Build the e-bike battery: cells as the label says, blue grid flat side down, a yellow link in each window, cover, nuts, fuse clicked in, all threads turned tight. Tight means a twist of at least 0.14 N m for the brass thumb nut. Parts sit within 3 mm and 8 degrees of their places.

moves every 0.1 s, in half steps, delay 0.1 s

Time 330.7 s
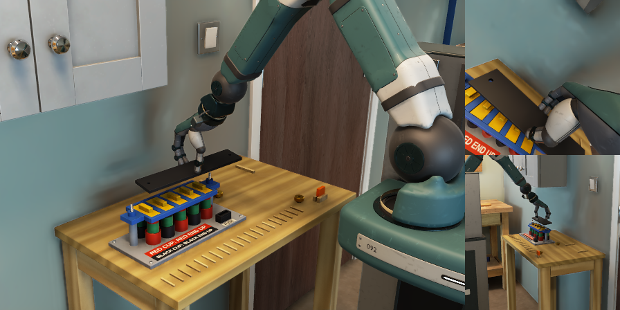C520 R475614550501600499431501572042t518518624i520574625m505574624e539498487

R469512471493496496500t503540486m500491498
R467510472493496496500
R469512473493498498500
R475512478493498498500
R484512486
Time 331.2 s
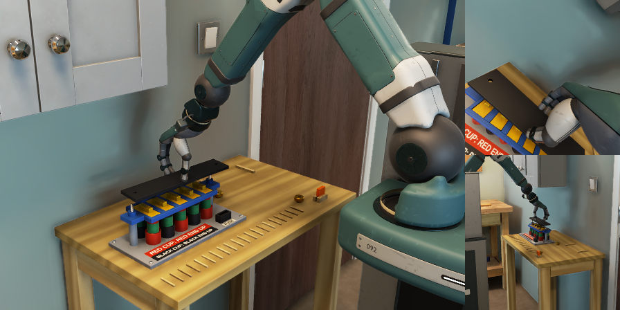C520 R467617543504600493429508570042t517518624i520574625m505575625e534500487

R491508492
hold
Rt503540486
hold
hold
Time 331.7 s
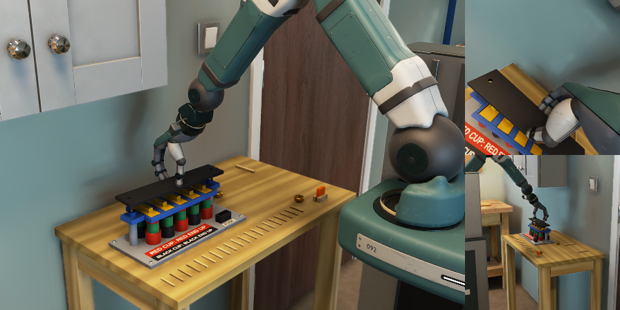C520 R466618542504600491429509570042t517518624i520574625m505575625e533501487

hold
hold
R500496500501496496500
R499494498500492494500
R499496498500492494500
hold
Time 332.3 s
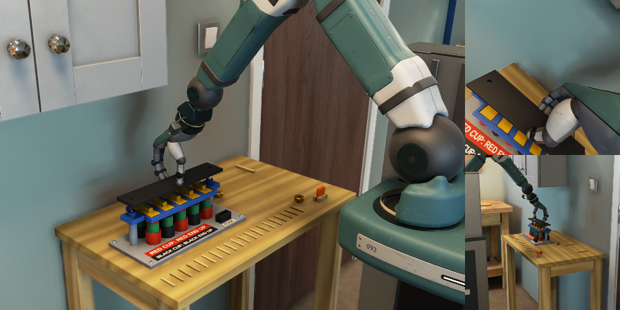C520 R465618542507599492427511567042t516518624i520574625m505575625e533501487

hold
Rt503540486
hold
hold
R500502500501502502500
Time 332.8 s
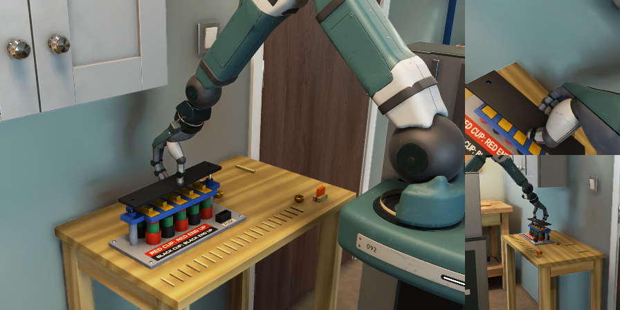C520 R466618542508599492426512566042t515518624i520574625m505575625e533501487

R501506502499504502500
R501510502
R500510500
R500510500
R502510499
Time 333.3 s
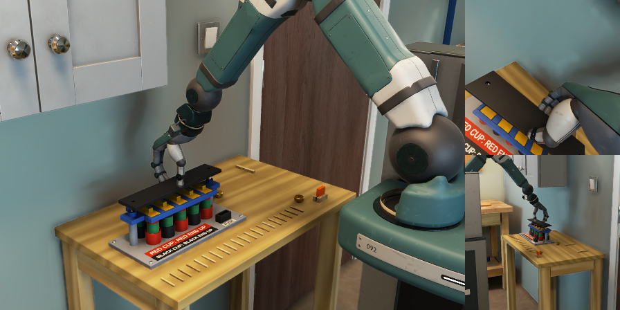C520 R465620542507599491427511568042t514518624i520574625m505575625e532502488

R502510499
hold
hold
R502502499500500500500
R502496499
R500492500
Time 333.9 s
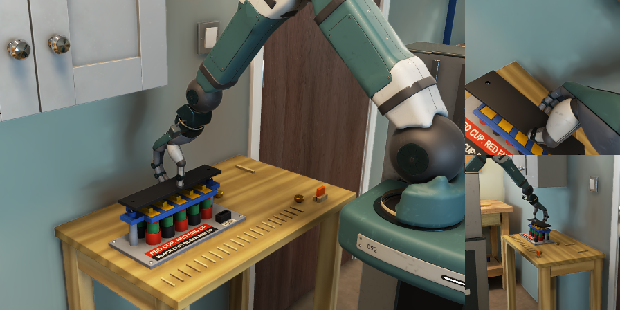C520 R466620542507599491427511568042t514518624i520574625m505575625e532502488

R499486498
hold
Rt506540486i500477494
hold
hold
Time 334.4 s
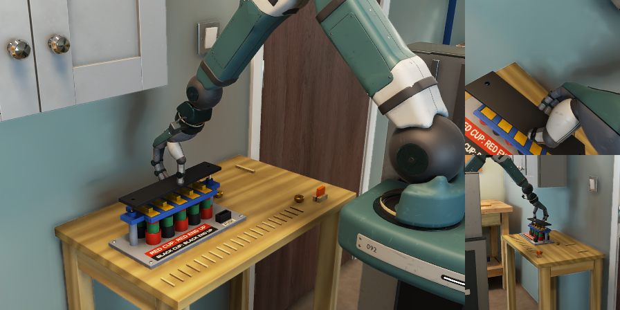C520 R466618542507599491427511568042t514518624i521574625m505575625e533501487

hold
R501502502498504501500
R501506502497508503500
R501508502
R500506500
R500506500
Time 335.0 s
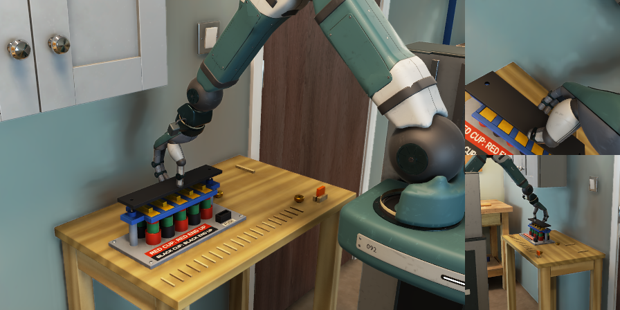C520 R466619542505599490430511570042t515518624i521574625m505575625e532502488

R500508500t507540485
hold
hold
hold
R502492499
R500486500
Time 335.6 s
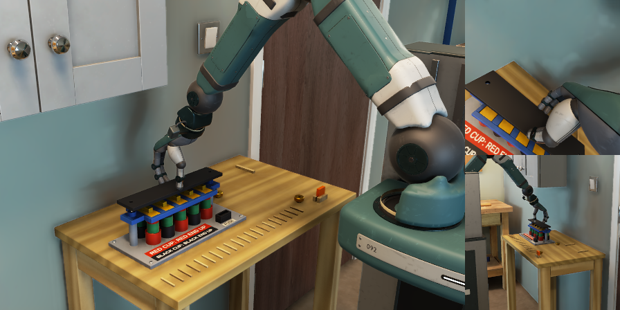C520 R466621542505599490429511570042t515518624i521574625m505575625e532502488

R500488500
hold
hold
hold
hold
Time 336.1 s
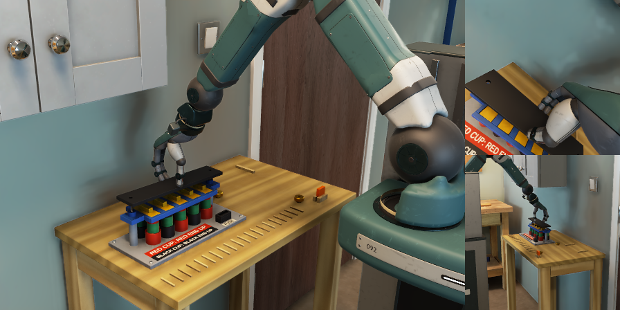C520 R466619542505599490430511570042t516518624i521574625m505575625e532501488

R501498498
R502496499499498498500
R500500500
R500504500
R500508500
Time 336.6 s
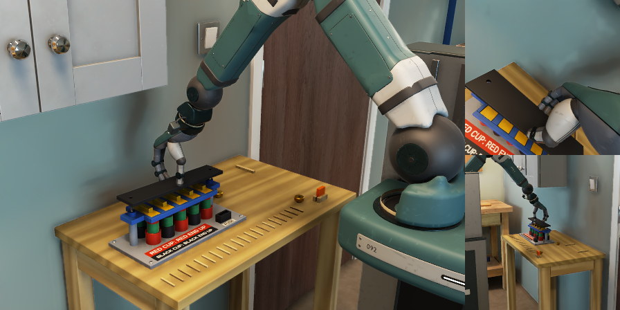C520 R466619542506599490429512569042t516518624i521574625m505575625e532502488

R502508499
R500510500
R500510500
hold
hold
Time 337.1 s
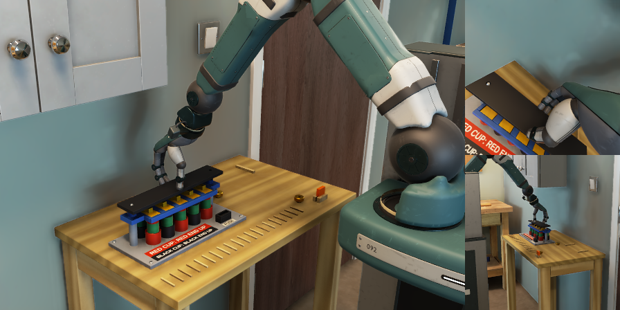C520 R466621542506599490429512569042t516518624i521574625m505575625e531503489

hold
R499500498
R499500498500498500500
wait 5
R498498499500498500500
hold
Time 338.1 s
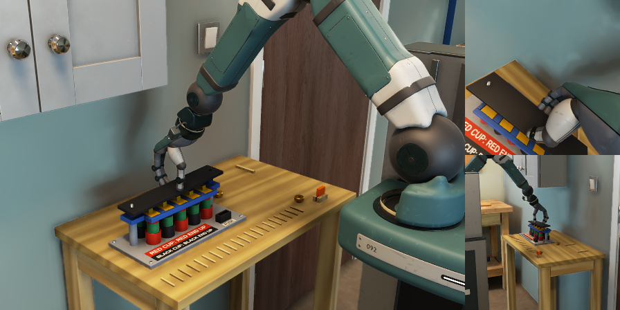C520 R466621542507599490429512569042t517518624i521574625m505575625e531503489

R498500501499498498500
R500500500
hold
hold
hold
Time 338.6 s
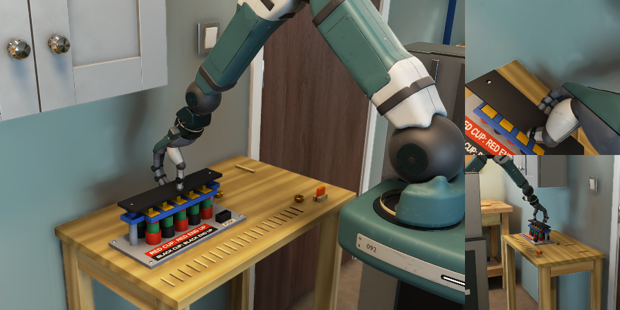C520 R466621542508599490428513568042t517518624i521574625m505575625e531503489

R500504500
R500510500
R500512500
R500510500
hold
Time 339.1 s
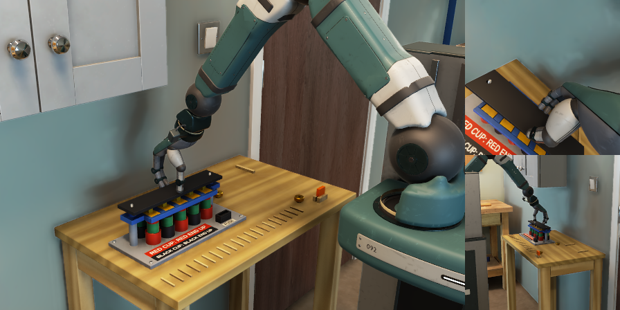C520 R466623542508599490428513568042t517518624i521574625m505575625e530504489

hold
Rt500520491i499472491m500483496
R510502491t498505500i499473491m500485496
Ri499473490m500485496
R503498497500500500500t499501502i499474490m500486496
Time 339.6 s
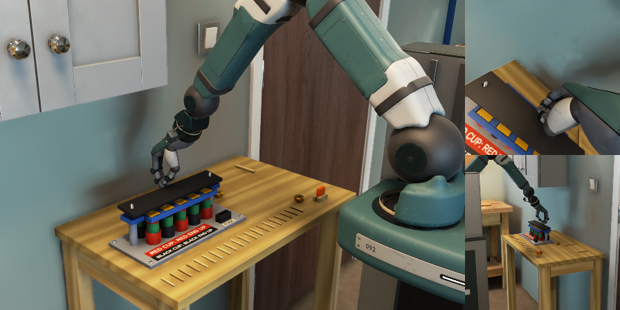C520 R464623543507599491428511568000t519558611i521564624m505565624e530504490

Rt500502500
Rt500506497i500473489m500486495
Rt501508496m500486495
Rt501509496i501473489m501486495
Rt501506497i500476490
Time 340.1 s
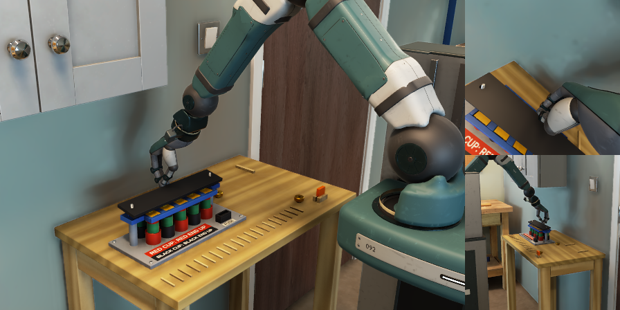C520 R463623544506599491428510568000t518556614i519561625m503561624e530504490

Rt500501500i501480493m501488496
Rt499494502i500485495m500491497
Rt496488505i496491498m500494499
Rt496482506i498496499m500497499
Rt497485506i499496499
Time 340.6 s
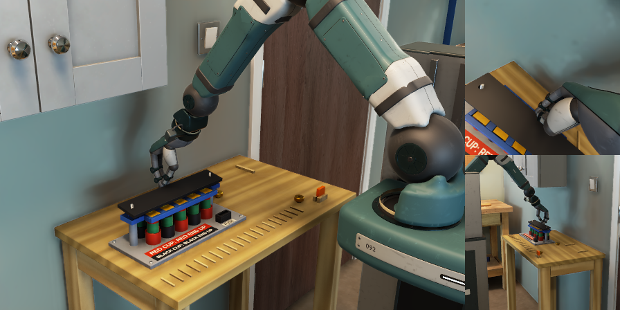C520 R463623544506599492428510568000t517548618i522561626m504561626e530504490

Rt500505498i499485495m500491496
Rt503525488i498474489m500484493
Rt504530484i498471486m501483492
Rt503519490
Rt502507496i496477489m501487494
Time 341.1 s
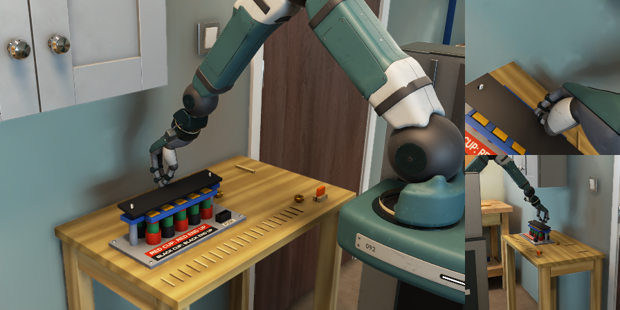C520 R463623544506599492428510568000t515557614i523558625m504559625e530504490

Rt502499501i497482493m500490496
Rt502493504i499486495m500492497
Rt502487506i501491498m500494498
Rt501481508i501496500m500497499
Ri499496499
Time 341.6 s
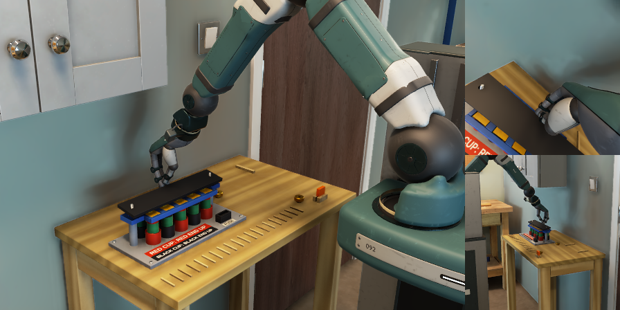C520 R463622544506599492428510568000t516549618i522560626m504561626e530504490

R510504491t501506498i498484494m500490496
Rt503525487i498473488m501484493
Rt504530483i498470485m501482491
Rt503519489m501484492
Rt502508495i502478490m500488494
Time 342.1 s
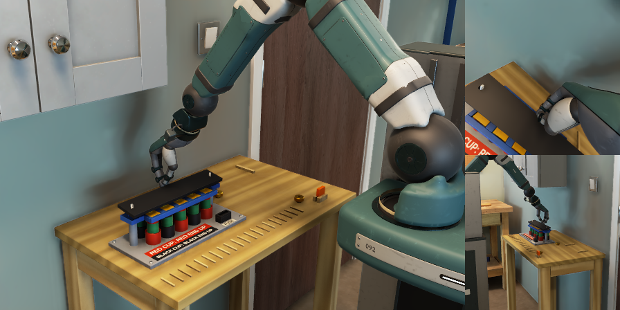C520 R463622544506599492428510568000t516554616i519559626m505559625e530504490

Rt501501499i500483493m500490496
Rt500494502i502488497m499493498
Rt501488504i505494499m500495498
Rt499483505i502497500m500497499
Rt499488504i501495499
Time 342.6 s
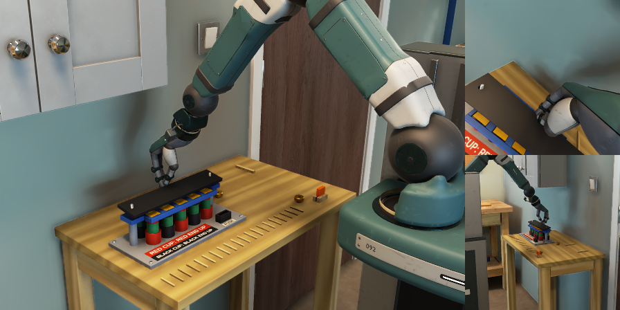C520 R463622544506599492428510568000t516546619i521561627m504561626e530504490

Rt501509497i499484494m500489496
Rt504527488i498473488m500483493
Rt505531484i498470485m501482491
Rt503519489m501484492
Rt502509495i498477490m501487494
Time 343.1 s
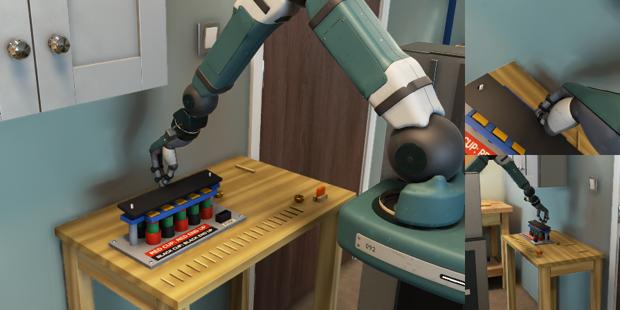C520 R463622544506599492428510568000t516554616i521558626m505559625e530504490

Rt501502499i499482493m500490496
Rt501495502i499487496m500493497
Rt500489504i499493498m500495498
Rt499483506i500497500m500497499
Rt499492503i500492498m500494498
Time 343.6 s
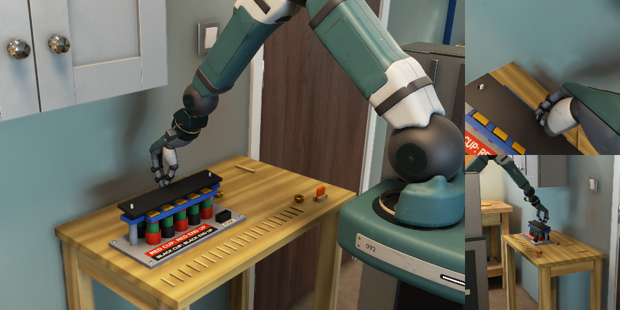C520 R463622544506599492428510568001t516544620i522561627m504561627e530504490

Rt501512495i499481492m500488495
Rt504529484i498471485m501482491
Rt504527485i497471485m501482491
Rt503516491
Rt503510494i499477489m500487494
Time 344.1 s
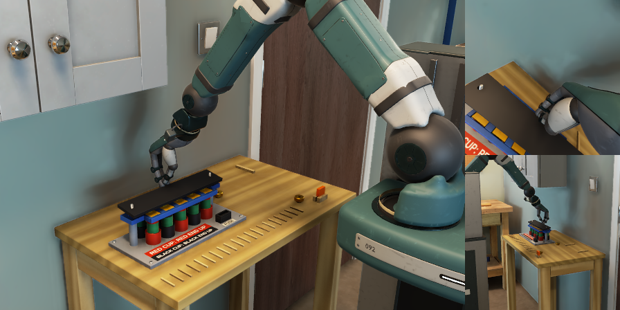C520 R463622544506599492428510568000t515555616i521558625m504559625e530504490

Rt503503498i499482493m501489496
Rt502496501i500487496m501492497
Rt501489504i500492498m501495498
Rt500483506i500497500m500497499
Rt499487505i499496499m500496498
Rt501507497i499484494m500490496
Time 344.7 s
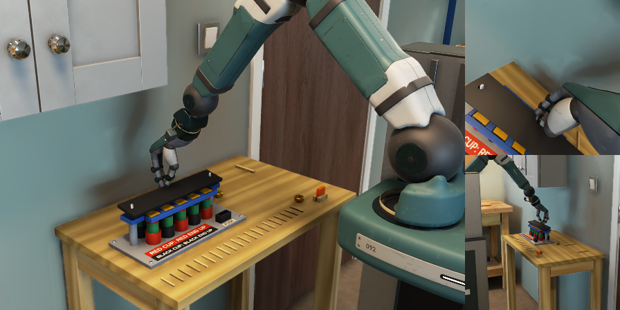C520 R463622544506599492428510568005t515542621i522562627m504562627e530504490

Rt504526487i498473488m501483492
Rt505530483i498470485m501481491
Rt503519489m501484492
Rt502510495i500477489m501487494
Rt502503498i500482492m501489495
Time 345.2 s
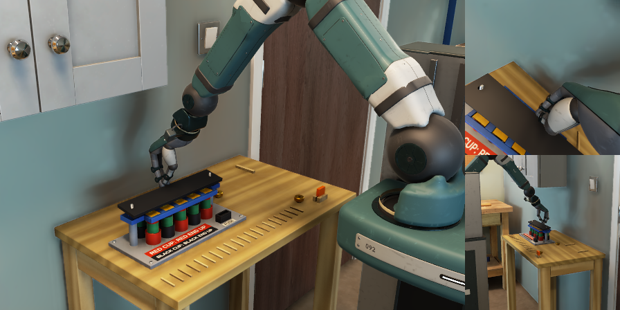C520 R463622544506599492428510568000t515554616i520559626m504559626e530504490

Rt501496501i502487496m501492497
Rt501489503i503492498m500494498
Rt499483506i501497500m500497499
Rt500491504i499493498m500494498
Rt502511496i498481493m501488495
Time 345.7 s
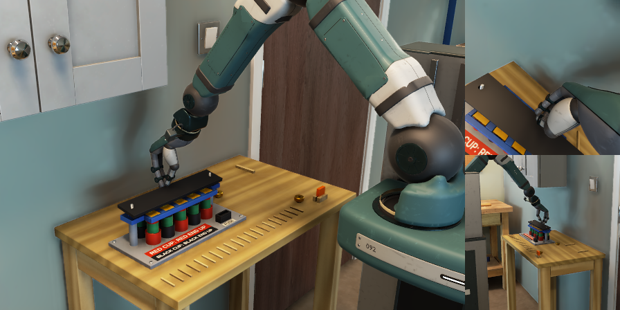C520 R463622544506599492428510568005t515542620i522561627m504562627e530504490

Rt504529485i498471486m501482492
Rt504527485i498471485m501482491
Rt503516490i499474486
Rt502508495i499478490m501488494
Rt502501499i500483494m500490496
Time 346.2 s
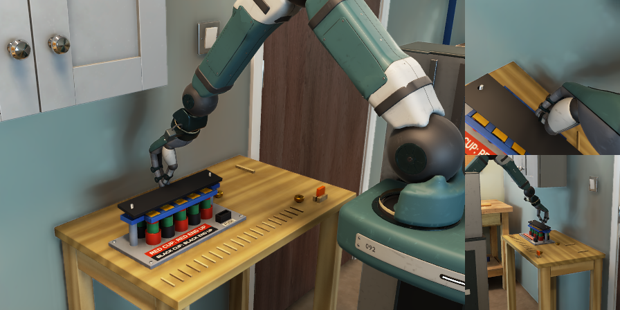C520 R463622544506600492428510568000t515554616i520558625m504559626e530504490

Rt500494502i500489497m500493497
Rt499487505i498494499m500495498
Rt499484506i498497500m500497499
R511500488t499487505i499497499
R510490491t500490503i500498498m500498498
